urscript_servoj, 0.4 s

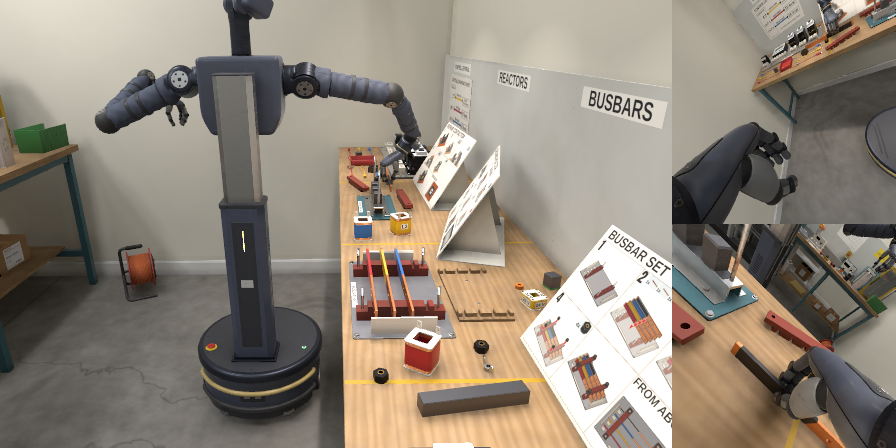R joints 29 80 -70 63 133 -76 -139, 291 -565 870, 0 0 -100, -18 98 0, 2, tips 15 38 124, 20 56 126, 4 54 124, -13 50 122, -27 51 109. L joints -14 63 33 121 98 -87 -36, 370 369 1122, 0 0 -100, -54 84 0, 24, tips 15 -27 124, 21 -66 125, 4 -66 125, -12 -67 121, -28 -69 109. Torso joints 820. Base. Camera -1796 -369 1464, 93 2 -36, 2 -100 -1
servoj([0.5058, 1.4048, -1.2184, 1.0932, 2.3249, -1.3178, -2.4238]) # right
rq_move(251) # right
set_thumb([0.015, 0.038, 0.124]) # right
set_index([0.020, 0.056, 0.126]) # right
set_middle([0.004, 0.054, 0.124]) # right
set_ring([-0.013, 0.050, 0.122]) # right
set_little([-0.027, 0.051, 0.109]) # right
servoj([-0.2509, 1.1062, 0.5787, 2.1099, 1.7095, -1.5251, -0.6237]) # left
rq_move(191) # left
set_thumb([0.015, -0.027, 0.124]) # left
set_index([0.021, -0.066, 0.125]) # left
set_middle([0.004, -0.066, 0.125]) # left
set_ring([-0.012, -0.067, 0.121]) # left
set_little([-0.028, -0.069, 0.109]) # left
set_torso([0.820])
set_base([0.000, 0.000, 0.0000])

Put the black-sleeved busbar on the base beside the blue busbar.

servoj([0.4106, 1.4927, -1.2439, 1.1895, 2.4137, -1.2391, -2.4933]) # right
rq_move(255) # right
set_thumb([0.016, 0.051, 0.120]) # right
set_index([0.021, 0.048, 0.123]) # right
set_middle([0.004, 0.052, 0.123]) # right
set_ring([-0.012, 0.048, 0.121]) # right
servoj([-0.2528, 1.1038, 0.5822, 2.1108, 1.7090, -1.5268, -0.6249]) # left
set_thumb([0.015, -0.028, 0.124]) # left
set_ring([-0.012, -0.068, 0.122]) # left
